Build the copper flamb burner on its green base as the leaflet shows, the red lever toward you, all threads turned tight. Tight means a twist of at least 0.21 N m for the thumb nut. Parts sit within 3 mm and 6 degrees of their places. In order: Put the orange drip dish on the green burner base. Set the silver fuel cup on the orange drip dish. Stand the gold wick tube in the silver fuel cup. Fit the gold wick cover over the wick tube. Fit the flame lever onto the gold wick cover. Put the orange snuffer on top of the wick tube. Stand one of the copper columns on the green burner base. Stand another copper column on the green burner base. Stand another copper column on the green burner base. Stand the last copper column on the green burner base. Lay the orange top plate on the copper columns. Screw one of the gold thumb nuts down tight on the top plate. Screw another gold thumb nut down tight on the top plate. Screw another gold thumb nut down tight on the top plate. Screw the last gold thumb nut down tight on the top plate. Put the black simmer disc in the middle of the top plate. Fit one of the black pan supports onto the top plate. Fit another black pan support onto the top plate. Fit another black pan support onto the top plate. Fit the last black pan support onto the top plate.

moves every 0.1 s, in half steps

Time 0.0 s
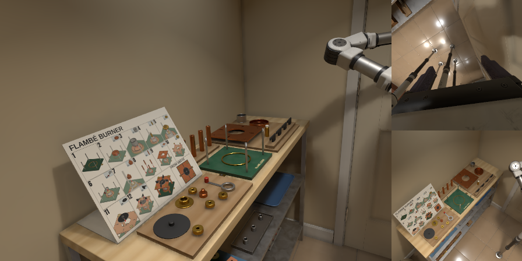C519 R736573531499600500576500565110e647526534

hold
R500494500
R500480500e500482500
R500464500e500464500
R500452500e500452500
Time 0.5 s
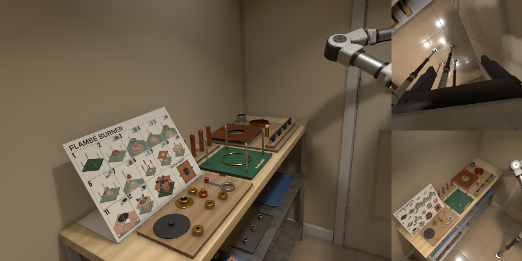C519 R736568531499600500576500565110e647522534

R500454500e500454500
R500462500e500458500
R500478500e500474502
Re500490502
R500500500
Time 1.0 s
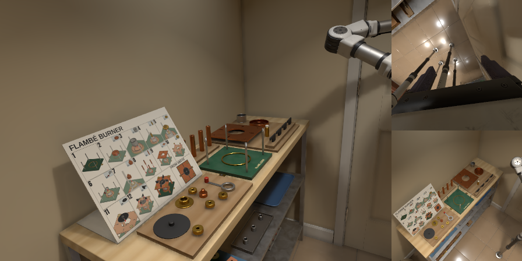C519 R736562531499600500576500565110e647514534

hold
hold
hold
B504502503
B513508511
B526515521
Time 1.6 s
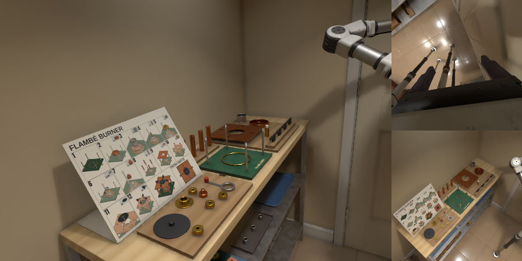C519 R731562532499600500575501567110e644514534

B538522530
B548528537
B554532542
B556534544
B555533544
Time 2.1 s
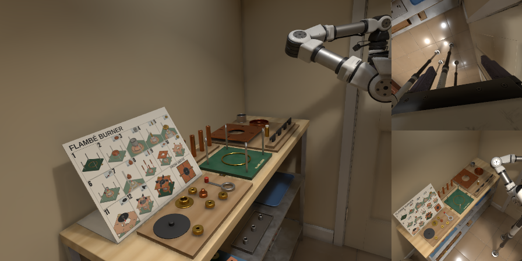C519 R686562540499600500565500576110e603514530

B551531541
B545527536
B536521528
B525514520
B512507510
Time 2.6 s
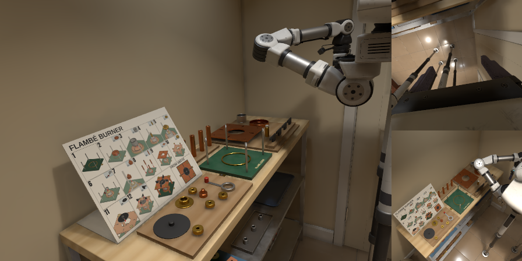C519 R653562541500600500556500583110e568514521

hold
hold
hold
hold
hold
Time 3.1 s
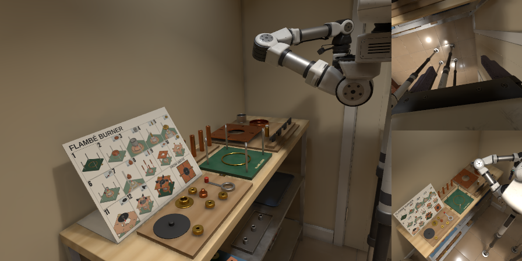C519 R653562541499600500556500583110e567514521

hold
hold
R489488509500500500465
R476478520
R452486539500498500500
R432506557
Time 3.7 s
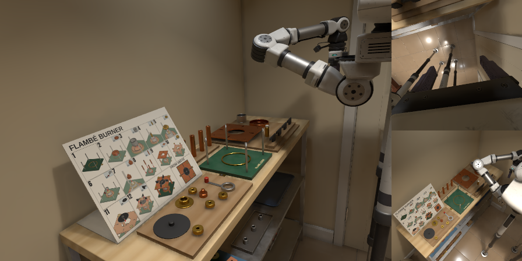C519 R649559545500600500556500583098e564516518

R418524568500496500500
R416536569
R416542569
R416546569500498502500
R418550568502496502500
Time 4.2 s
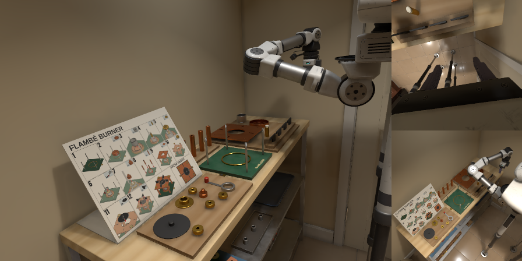C519 R627568562500600499554501584075e555527513

R418552568
R421554566502498500500
R421556566
R422558566500496502500
R422560566
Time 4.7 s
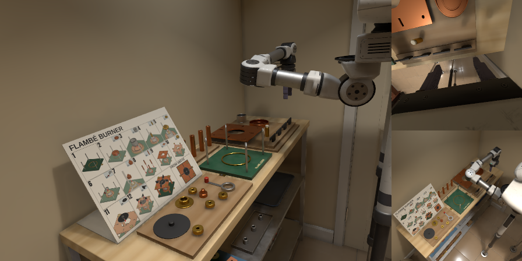C519 R607582578500600499552501585075e551537510

R425562564
R427564563502498500500
R427566563
R429568561502498500500
R434572557502498502500
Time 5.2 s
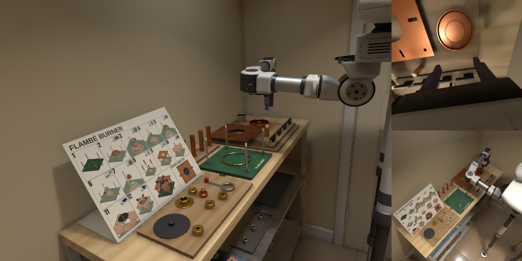C519 R588598594500600498550502586075e551546513

R440572552502498502500
R458562540
R475546525502498500500
R489526511
hold
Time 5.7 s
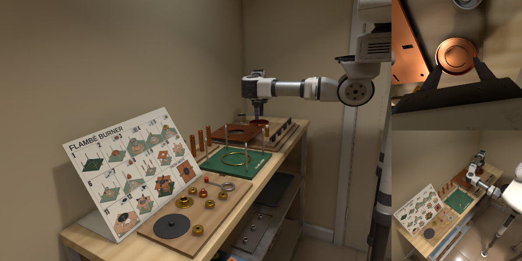C519 R578612602499600499549501587075e553553516

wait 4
R502500500
hold
hold
hold
R498508500
R496518500
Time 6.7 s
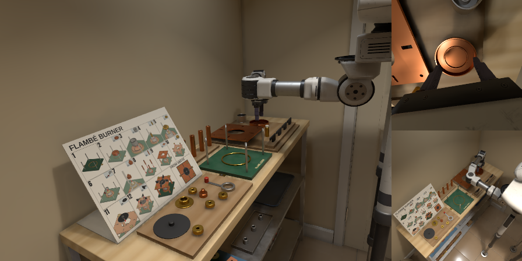C519 R578613602499600499549501587075e553553516

R496528498
R498534498
R500532500
R500526502
R500518500
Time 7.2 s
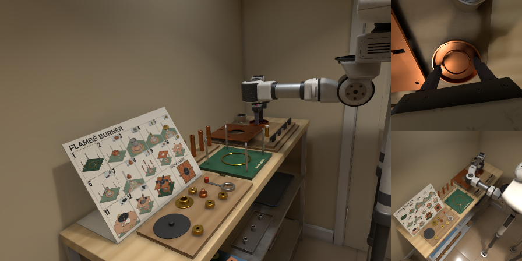C519 R577620602499600499549501587075e553557516

R500512500
R500506500
hold
R500500500500500498460
R500500500500500498460
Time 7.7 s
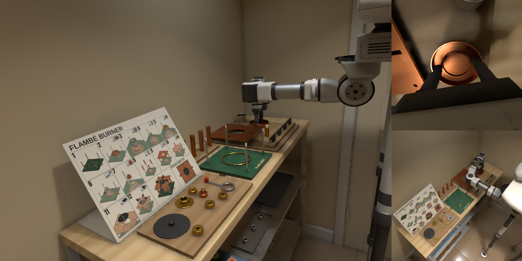C519 R578622602499600499549501587075e553557516

R500500500500500500460
hold
hold
R500500500500500500490
R500500500500500500490
R500500500500500500490
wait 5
R498480496
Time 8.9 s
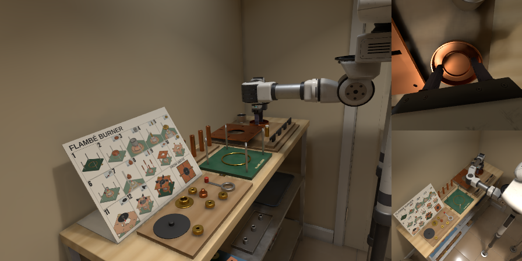C519 R577622602499600499549501587067e553557516

R495456489
R485432468
R476422445
R466424426
R461432415e466472422
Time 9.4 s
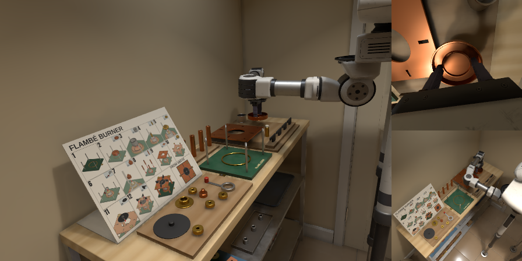C519 R573606592499600500549501587067e547549506

R459440409e467482412
R458444407e472482408
R456450405e476478403
R454456403
R454460401
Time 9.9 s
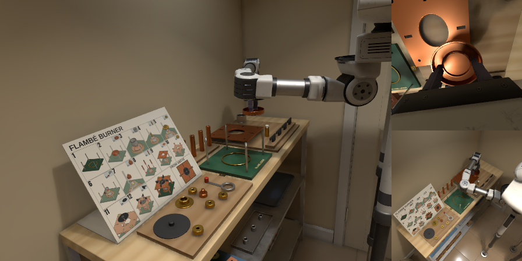C519 R562593568499600500549501587067e540544482

R455462399
R455468399
R453472396e508478392
R453478396e518464389
R453482396e522476390
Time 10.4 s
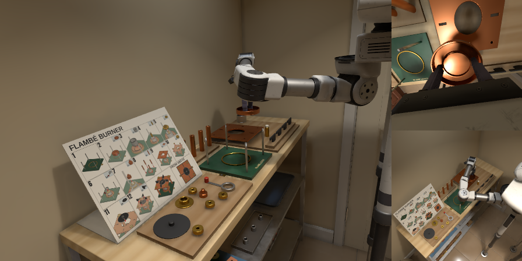C519 R551585543499600500549500587067e541539454

R453488396e525498396
R451494396e529510399
R451506396
R451514398
R454528401498500500500
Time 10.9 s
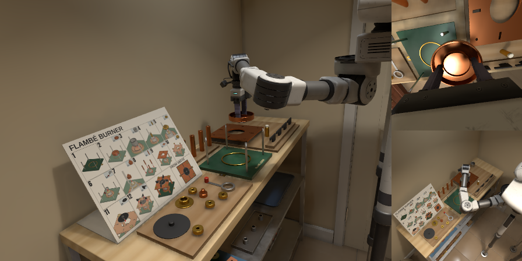C519 R539585516500600500549500587067e549542428

R456540405
R461560415
R466576428
R476590447
R484592464
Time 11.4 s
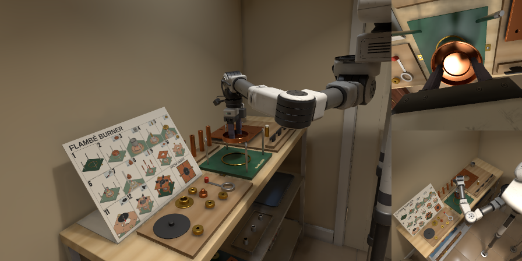C519 R530602496500600499549501587067e559552412

R492578481
R497556492
R500528500
R500508500
hold
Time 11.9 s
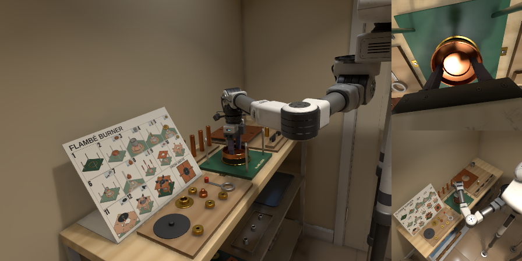C519 R529615493500600499549501587067e560558410

hold
R502506502
R504514502502500500500
R502524502
R500528498
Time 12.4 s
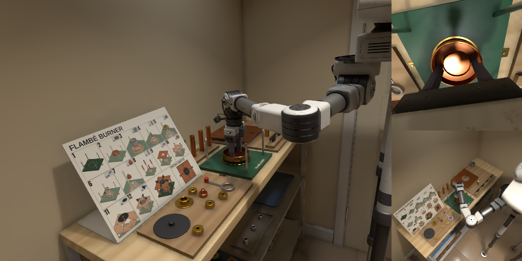C519 R529618494500600500549500587067e561560410

R500524498
R500514500
R500506500
hold
hold
R500500500500500498510
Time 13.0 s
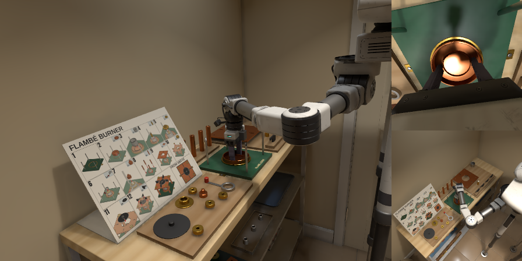C519 R529621494500600500549500587067e561562410

R500500500500500498508
hold
hold
hold
hold
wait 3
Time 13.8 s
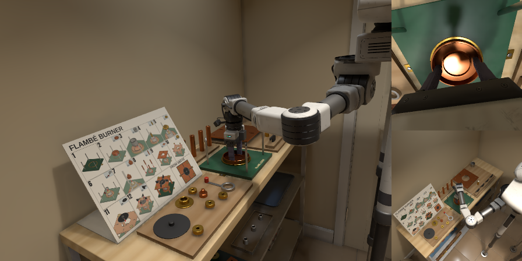C519 R529621494501600500549500587075e561562410

R500478500
R502452504
R506426521e484468516
R509416543
R514422572500498500500
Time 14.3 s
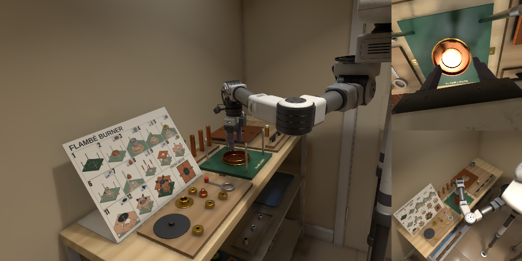C519 R530606499500600500549500587075e558556413

R520438591
R523454603
R522466609500498500500
R524474613
R526480613500498500500
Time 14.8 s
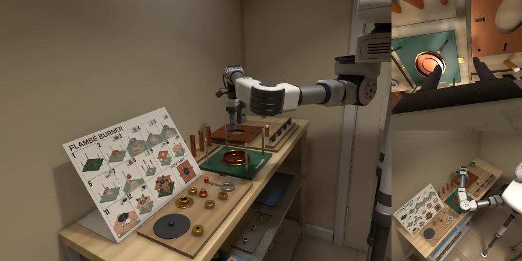C519 R536596526500600499547500588075e545548435

R526484613500498500500
R524488613
R524492613502498500500e482494613
R524494613e488498609
R524498615502498500500e496498614
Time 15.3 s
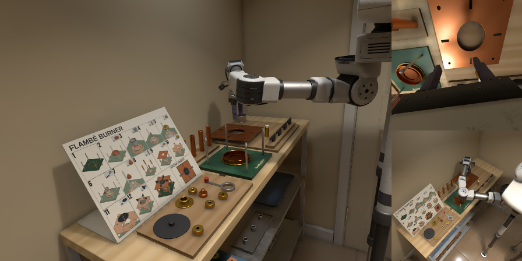C519 R542593555501600499546500589075e539545464

R524500615500498502500e504496615
R526502615500496502500
R526504613
R524508613502498500500
R524510613
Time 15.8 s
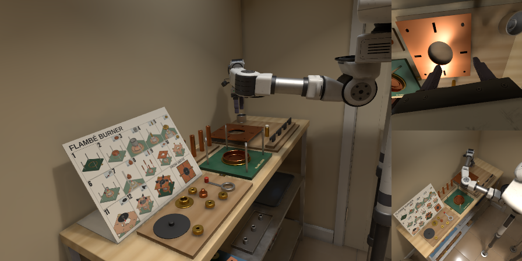C519 R548594585500600499544501590075e543544493

R524514613502498500500
R524516613
R522520613500498500500
R522524613
R520532609502498502500
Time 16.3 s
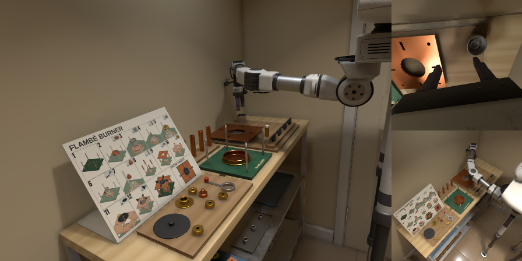C519 R554599613501600498542501591075e557546522

R520538599502498502500
R512540572
R507538543
R500524518
hold
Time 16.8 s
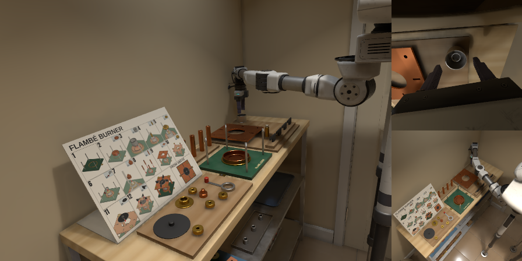C519 R557607627500600499542501591075e573550539

hold
hold
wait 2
R498502500
hold
hold
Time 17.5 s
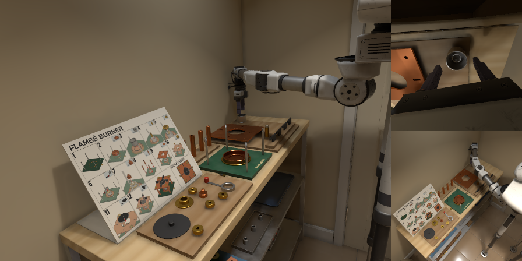C519 R557607627500600499542501591075e573550539

hold
R502508498
R502518498
R502532498
R502536500
R500534500
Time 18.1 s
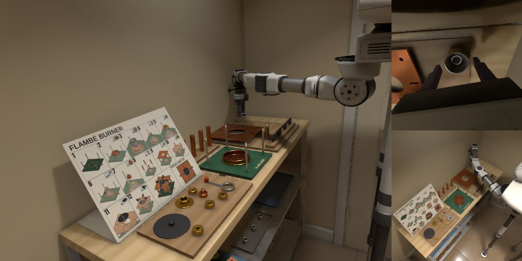C519 R557613626500600499542501591075e572553538

R500526500
R500520500
R500514500
hold
hold
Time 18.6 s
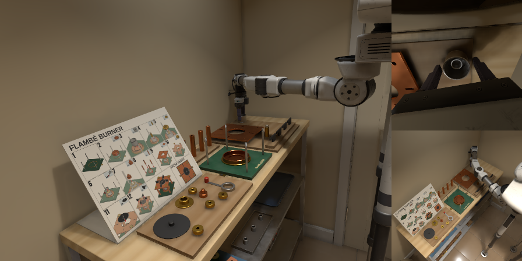C519 R557618626500600499542501591075e572555538

hold
R500500500500500500460
R502500500500500500460
R502500500500500500460
hold
hold
